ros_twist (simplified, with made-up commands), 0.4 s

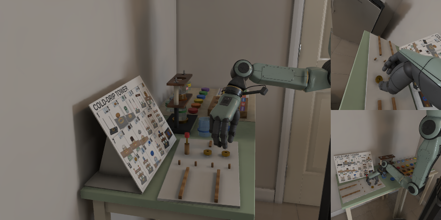R 476 -64 66, 0 0 -100, 87 49 0, 36, tips 20 29 148, 30 84 150, 8 84 149, -14 48 80. Base. Camera 1053 879 529, -33 -89 -30, -94 35 -1

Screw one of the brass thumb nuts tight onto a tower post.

twist: {linear: {x: 0.000, y: 0.005, z: -0.016}, angular: {x: 0.01, y: 0.00, z: 0.03}}
gripper: {position: 0.036}
thumb: {thumb_x: 0.000, thumb_y: 0.000, thumb_z: 0.000}
index: {index_x: 0.000, index_y: 0.000, index_z: 0.000}
middle: {middle_x: 0.000, middle_y: 0.000, middle_z: 0.000}
ring: {ring_x: 0.000, ring_y: 0.000, ring_z: 0.000}
cmd_vel: {linear: {x: 0.000, y: 0.000}, angular: {z: 0.000}}
